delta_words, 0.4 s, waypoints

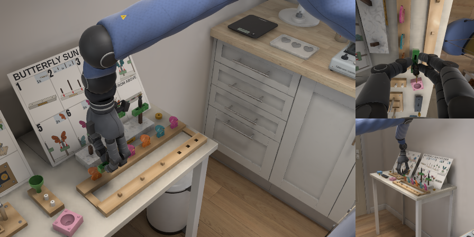R -148 735 714, 3 100 -2, 74 -3 -67, 11, tips 0 -17 176, 15 17 178, -15 16 178. Base. Camera 844, 4 63 78, 100 -6 0

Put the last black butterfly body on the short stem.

R left 57 down 1 away 82 tipaway 0 close 11t500511496i500492497m500491496 B500500500
